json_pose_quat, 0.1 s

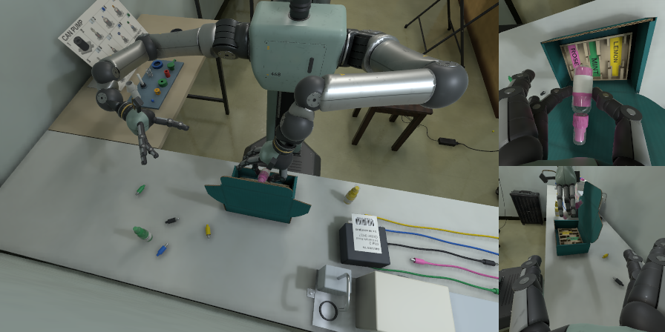R 466 -352 217, 33 89 -30, 94 -27 22, 126, tips 0 -76 145, 23 103 129, 0 74 147, -23 103 129. L 514 -40 165, 10 -30 -95, 31 91 -26, 24, tips 0 22 144, 23 -77 145, 0 -19 146, -23 -78 145. Base. Camera 884 10 837, -50 -13 -86, -18 98 -4
{"right": {"position": [0.466, -0.352, 0.217], "rotation": [0.277, -0.603, -0.535, -0.522], "gripper": 0.126, "thumb": [0.000, -0.076, 0.145], "index": [0.023, 0.103, 0.129], "middle": [0.000, 0.074, 0.147], "ring": [-0.023, 0.103, 0.129]}, "left": {"position": [0.514, -0.040, 0.165], "rotation": [0.073, 0.148, 0.976, -0.145], "gripper": 0.024, "thumb": [0.000, 0.022, 0.144], "index": [0.023, -0.077, 0.145], "middle": [0.000, -0.019, 0.146], "ring": [-0.023, -0.078, 0.145]}, "base": [0.000, 0.000, 0.000]}

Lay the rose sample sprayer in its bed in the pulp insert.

{"right": {"rotation": [0.276, -0.603, -0.536, -0.522], "thumb": [0.000, -0.075, 0.145]}, "left": {"position": [0.505, -0.085, 0.143], "rotation": [0.031, 0.114, 0.986, -0.118], "gripper": 0.009, "thumb": [0.000, 0.011, 0.140], "middle": [0.000, -0.002, 0.139]}}
